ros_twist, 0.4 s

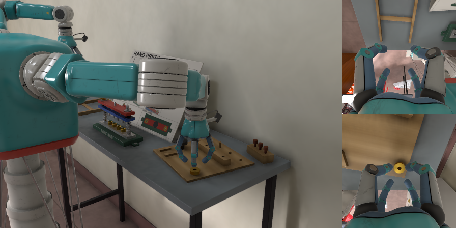R 360 -423 57, 1 0 -100, -72 -70 -1, 41, tips 0 -27 123, 27 0 123, 0 27 123, -27 0 123. L 334 367 219, 0 -1 -100, 70 -71 0, 67, tips 0 40 123, 40 0 123, 0 -40 123, -41 0 123. Base. Camera -266 -1102 506, 59 74 -32, 78 -62 -1

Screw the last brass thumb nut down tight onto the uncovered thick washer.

right_twist: {linear: {x: 0.001, y: -0.002, z: -0.064}, angular: {x: 0.00, y: 0.00, z: 0.00}}
right_gripper: {position: 0.041}
right_thumb: {thumb_x: 0.000, thumb_y: 0.000, thumb_z: 0.000}
right_index: {index_x: 0.000, index_y: 0.000, index_z: 0.000}
right_middle: {middle_x: 0.000, middle_y: 0.000, middle_z: 0.000}
right_ring: {ring_x: 0.000, ring_y: 0.000, ring_z: 0.000}
left_twist: {linear: {x: 0.000, y: 0.000, z: 0.000}, angular: {x: 0.00, y: 0.00, z: 0.00}}
left_gripper: {position: 0.067}
left_thumb: {thumb_x: 0.000, thumb_y: 0.000, thumb_z: 0.000}
left_index: {index_x: 0.000, index_y: 0.000, index_z: 0.000}
left_middle: {middle_x: 0.000, middle_y: 0.000, middle_z: 0.000}
left_ring: {ring_x: 0.000, ring_y: 0.000, ring_z: 0.000}
cmd_vel: {linear: {x: 0.000, y: 0.000}, angular: {z: 0.000}}
